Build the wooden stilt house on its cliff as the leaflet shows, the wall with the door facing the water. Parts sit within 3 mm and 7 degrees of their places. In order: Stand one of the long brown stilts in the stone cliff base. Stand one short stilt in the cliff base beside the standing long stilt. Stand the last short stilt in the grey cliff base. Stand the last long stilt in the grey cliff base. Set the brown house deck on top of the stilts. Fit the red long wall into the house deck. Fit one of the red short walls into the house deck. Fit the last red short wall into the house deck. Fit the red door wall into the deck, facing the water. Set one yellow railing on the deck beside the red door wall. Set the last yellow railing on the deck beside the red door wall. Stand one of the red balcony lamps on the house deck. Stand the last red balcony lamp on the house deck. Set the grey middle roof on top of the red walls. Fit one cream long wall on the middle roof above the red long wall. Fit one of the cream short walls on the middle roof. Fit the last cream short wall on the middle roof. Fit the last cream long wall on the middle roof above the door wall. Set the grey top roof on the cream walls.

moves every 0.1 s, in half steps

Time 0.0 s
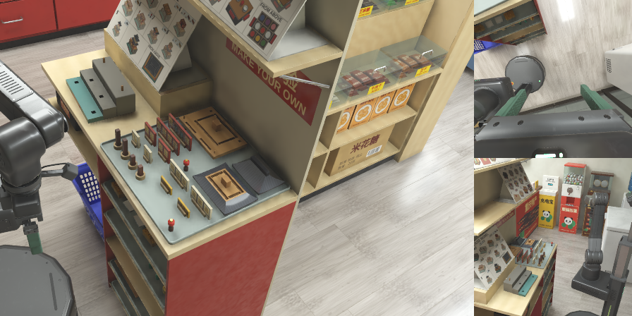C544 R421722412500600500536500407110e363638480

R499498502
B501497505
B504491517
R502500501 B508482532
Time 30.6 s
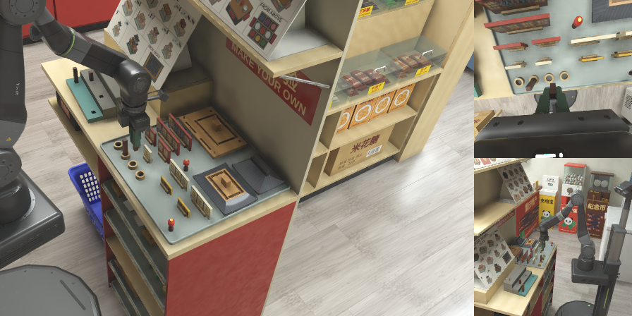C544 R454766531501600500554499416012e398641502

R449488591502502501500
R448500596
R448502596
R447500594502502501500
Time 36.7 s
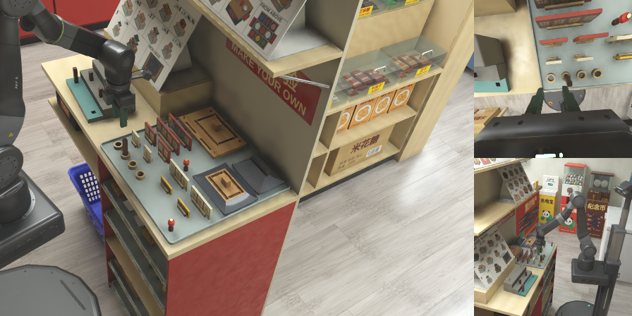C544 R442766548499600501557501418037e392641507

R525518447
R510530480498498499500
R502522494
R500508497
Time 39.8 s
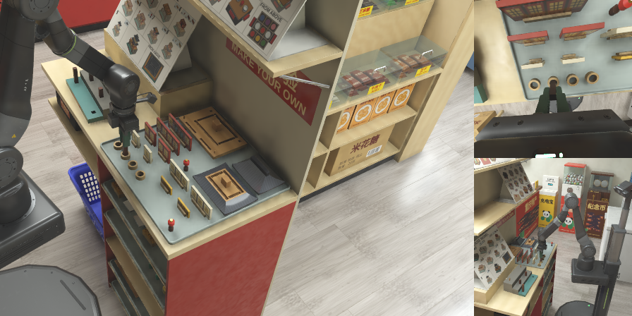C544 R445779541500600500555500416012e401645514

R478458526
R461462554
R445474574500502500500
R437486583500504500500
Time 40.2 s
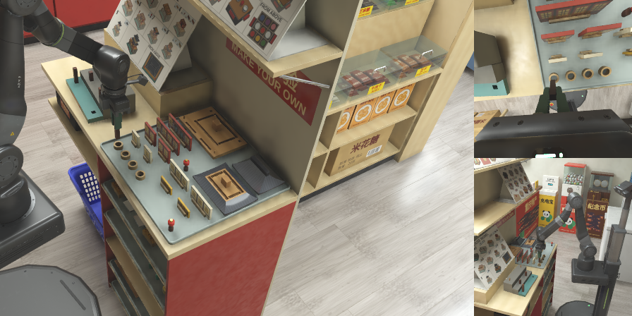C544 R436772554501600499554499416012e393643513

R435492586
R435494586502502501500
R433494588502504501500
R436494588
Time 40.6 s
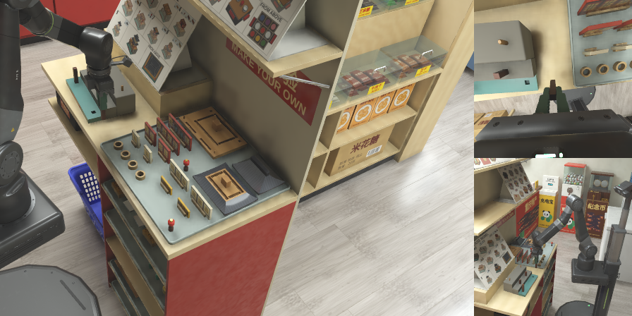C544 R422770574501600499552499414012e387644520

R439498582502502501500
R445504574
R465520546502502501500
R486530519
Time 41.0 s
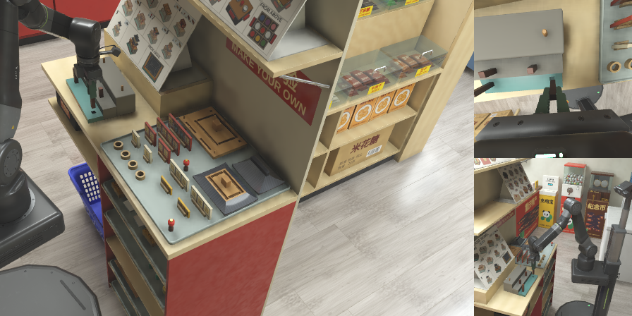C544 R412773588500600499551499414012e383648529

R497522503
hold
hold
hold
hold
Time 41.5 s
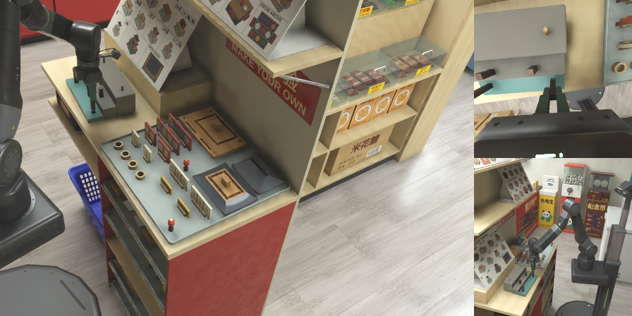C544 R412775588500600500550500414012e383649531

hold
R501498496
hold
hold
R500498497
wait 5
R500506497
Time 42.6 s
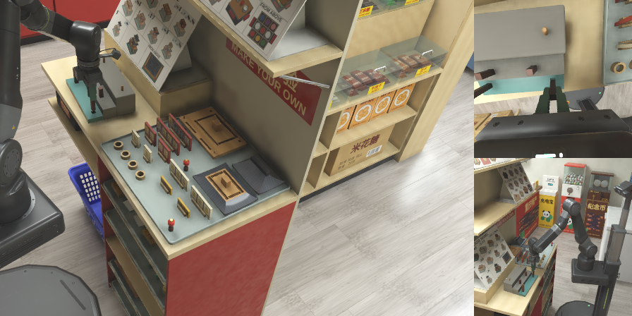C544 R412775587500600500550500414012e383649531

R500514497
R500514497
R498512499
R498512499
